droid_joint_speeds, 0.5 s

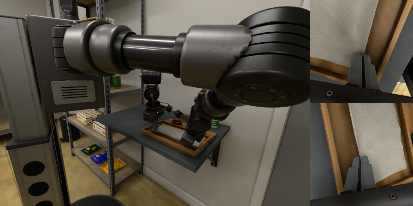R joints 88 58 -122 119 -23 -7 18, 464 -232 39, 25 56 -79, 79 35 50, 2. L joints 97 -19 -115 100 -70 -4 -38, 390 -63 37, 15 7 -99, -90 -40 -17, 2. Torso joints 716. Base. Camera 71 -685 377, 43 86 -27, 90 -44 3

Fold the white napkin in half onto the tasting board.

[0.00, 0.00, 0.00, 0.00, 0.00, 0.00, 0.00, 0.78, 0.00, 0.00, 0.00, 0.00, 0.00, 0.00, 0.00, 0.78, 0.000, 0.000, 0.000, 0.000]
